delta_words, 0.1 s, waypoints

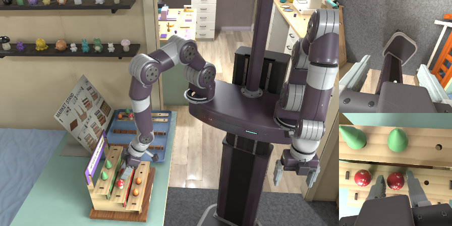R -227 912 842, -48 87 -7, -16 -1 99, 43. L 377 742 625, 0 100 0, -100 0 9, 94. Base. Camera 1054, -2 59 81, 100 4 0

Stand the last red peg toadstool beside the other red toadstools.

R up 19 tipaway 0 L away 1 tipaway 0 B500500500
